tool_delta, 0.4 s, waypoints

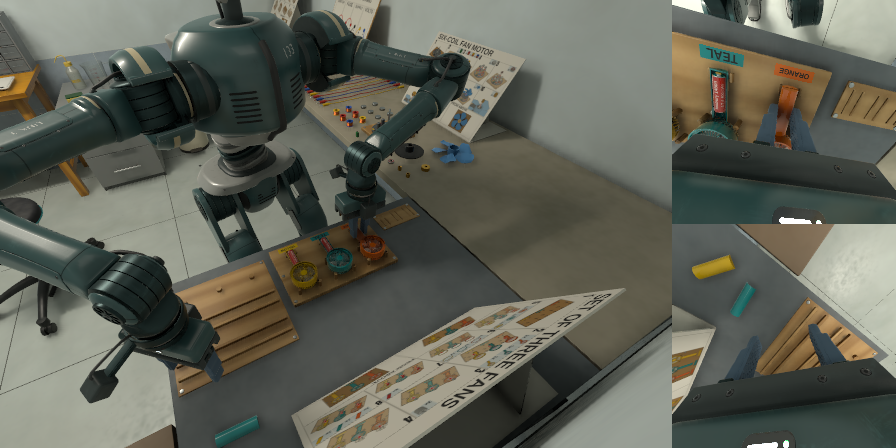R -229 499 204, 0 100 0, -97 0 24, 67. L 48 567 567, -1 100 0, 89 1 46, 19. Base. Camera 592, -1 69 72, 100 2 0

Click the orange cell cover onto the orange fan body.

R500500500 L500500509500500500481 B500500500
